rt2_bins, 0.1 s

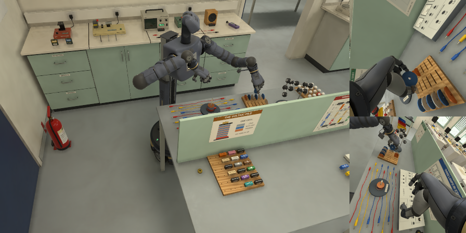R 358 -210 349, -6 9 -99, 84 54 0, 40, tips 15 9 116, 15 85 117, 7 43 74, -10 40 66, -22 39 60. L 598 207 171, 21 30 -93, -77 63 3, 30, tips 15 -15 124, 15 -75 125, 6 -45 64, -10 -42 57, -22 -41 52. Base. Camera 1008 -1283 1238, -45 56 -70, 76 65 3

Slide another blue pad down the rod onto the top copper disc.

0 128 128 128 128 128 128 148 128 128 128 128 128 128 128 128 128 128 128 128 128 128 128 117 115 132 117 138 126 215 128 128 128 128 128 128 128 128 128 128 128 128 128 128 128 128 128 128
